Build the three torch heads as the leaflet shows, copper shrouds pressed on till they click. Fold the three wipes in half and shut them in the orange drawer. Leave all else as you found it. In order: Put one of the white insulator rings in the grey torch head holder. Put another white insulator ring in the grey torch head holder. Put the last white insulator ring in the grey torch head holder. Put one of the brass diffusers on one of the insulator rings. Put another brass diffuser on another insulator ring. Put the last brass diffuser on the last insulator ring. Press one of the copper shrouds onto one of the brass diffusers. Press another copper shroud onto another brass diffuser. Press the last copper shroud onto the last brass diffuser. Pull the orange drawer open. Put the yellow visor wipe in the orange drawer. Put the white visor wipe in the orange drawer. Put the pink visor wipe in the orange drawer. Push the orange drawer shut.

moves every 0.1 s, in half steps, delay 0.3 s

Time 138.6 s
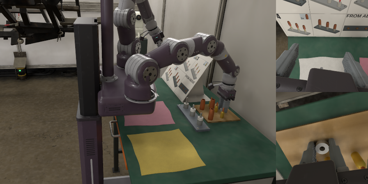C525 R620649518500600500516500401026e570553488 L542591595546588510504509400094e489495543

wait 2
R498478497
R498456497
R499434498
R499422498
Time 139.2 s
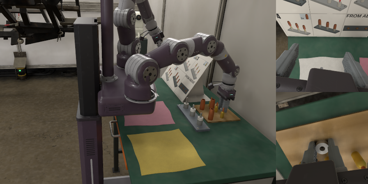C525 R620649519500600500516500401026e570553489 L542591595546588510504509400094e489495543

R492420499
R480430499
R454454501
R432478504e469440505 Le498500501
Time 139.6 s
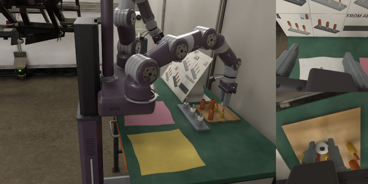C525 R620637519501600500516500401026e568545487 L542591595546588510504509400094e489495543

R417492504
R413500505
R411498506
R410498504
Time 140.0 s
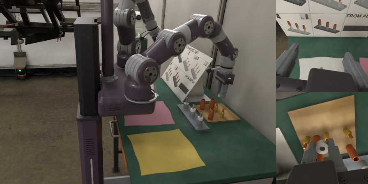C525 R612627519501600500516500401026e562532487 L542591595546588510504509400094e489495543

R412498503
R413500505
R413502505
R416504505
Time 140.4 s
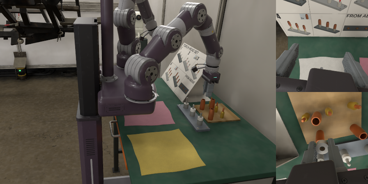C525 R593627520501600500516500401026e553522488 L542591595546588510504509400094e489495543

R436510503
R460516502
R480514499
hold
